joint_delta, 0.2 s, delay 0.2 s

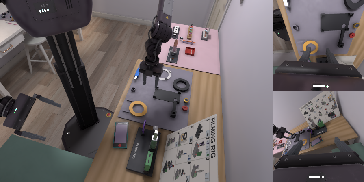R joints 94 88 -146 128 6 6 -101, 381 -164 291, 50 71 -50, 60 -70 -39, 110. L joints 23 84 -67 121 -44 -27 61, 301 325 161, 14 -5 -99, 78 62 8, 52. Torso joints 938. Base. Camera 807 -78 833, -56 35 -75, 50 86 3

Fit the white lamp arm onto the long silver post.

R500499500500500500501500 L445520458525401388540500 B500500500
